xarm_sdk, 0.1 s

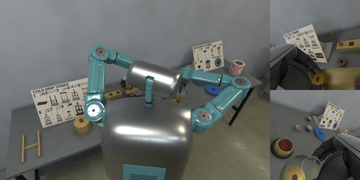R 482 -238 322, 0 0 -100, 92 -38 0, 51, tips 15 12 125, 21 77 125, 4 78 125. L 443 139 330, 1 0 -100, -22 -98 0, 25, tips 15 -25 125, 21 -65 126, 4 -65 125. Base. Camera -472 20 1104, 75 6 -65, 9 -100 2
right.set_servo_cartesian([482.0, -238.4, 321.6, 179.7, 0.0, 67.4])
right.set_gripper_position(452)
right.move_thumb(14.7, 11.5, 124.6)
right.move_index(21.4, 76.9, 125.2)
right.move_middle(4.2, 78.2, 125.3)
left.set_servo_cartesian([443.1, 139.0, 329.8, -180.0, -0.3, -12.8])
left.set_gripper_position(223)
left.move_thumb(15.0, -24.9, 124.8)
left.move_index(21.0, -65.0, 126.0)
left.move_middle(4.4, -65.3, 125.4)
base.move(0.0, 0.0, 0.0)

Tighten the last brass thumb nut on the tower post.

right.set_servo_cartesian([481.9, -238.2, 322.4, 179.7, 0.0, 67.4])
right.set_gripper_position(321)
right.move_thumb(15.0, 26.5, 123.4)
right.move_index(21.5, 68.2, 123.6)
right.move_middle(4.6, 72.3, 124.2)
left.set_servo_cartesian([443.1, 139.2, 329.8, -180.0, -0.3, -13.2])
left.set_gripper_position(213)
left.move_thumb(15.0, -25.2, 124.8)
left.move_index(20.9, -64.0, 125.0)
left.move_middle(3.9, -63.0, 125.5)
base.move(0.1, -0.1, 0.0)
